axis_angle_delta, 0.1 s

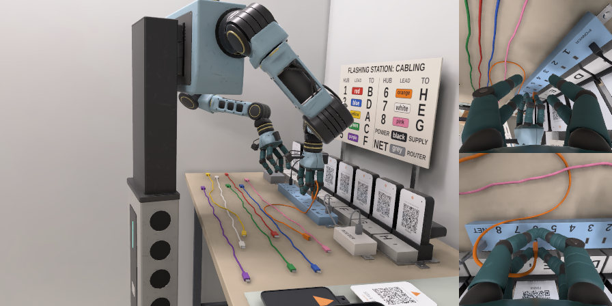R 392 -64 67, -1 1 -100, 22 98 1, 0, tips 19 0 129, 19 9 130, -19 9 131, -19 -9 131. L 362 83 113, 15 -48 -87, 95 31 0, 39, tips 18 27 131, 19 -28 131, -19 -28 131, -19 28 131. Base. Camera -344 -1075 407, 40 90 -18, 92 -40 3

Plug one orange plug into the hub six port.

right position: 0.0 0.0 -0.7; rotation: 0.34 -0.87 0.35 0.1; gripper: 0.0; thumb: 0.0 2.2 -1.6; index: 0.0 -3.7 -2.8; middle: 0.0 -4.0 -3.1; ring: 0.0 3.9 -3.0
left position: 0.0 0.0 0.0; gripper: 3.9; thumb: 0.0 0.0 0.0; index: 0.0 0.0 0.0; middle: 0.0 -0.1 0.0; ring: 0.0 0.0 0.0
